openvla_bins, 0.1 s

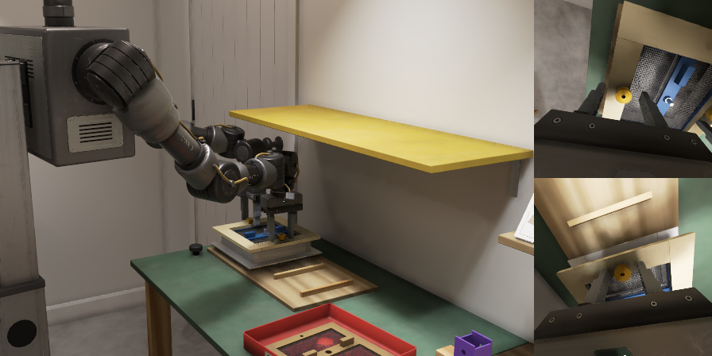R 40 162 1852, 0 97 25, -89 11 -44, 50. L -49 124 2000, 0 97 24, 52 20 -83, 60. Base. Camera 1456, 0 -97 -24

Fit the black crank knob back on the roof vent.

128 128 128 128 99 121 115 128 125 127 130 131 125 139 128 128 128
